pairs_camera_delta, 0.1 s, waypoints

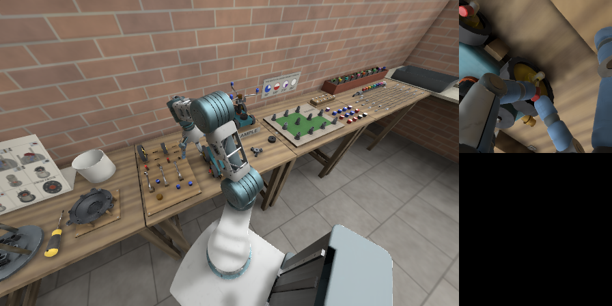R -165 -24 850, 17 62 77, -45 -64 62, 5, tips 0 -13 155, 97 0 156, 0 12 155, -97 0 156. Base. Head -54 46. Camera 1558, 0 -69 -72

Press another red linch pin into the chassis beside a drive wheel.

position x=+1 y=+0 z=+0 rotation rx=+0.3 ry=-0.6 rz=-0.5 grip=-5 thumb thumb_x=+0 thumb_y=+20 thumb_z=-12 index index_x=+0 index_y=+0 index_z=+0 middle middle_x=+0 middle_y=-30 middle_z=-22 ring ring_x=+0 ring_y=+0 ring_z=+0 | base forward=+0 left=+0 turn_left=+0.0 | head pan=+0.4 tilt=+0.0
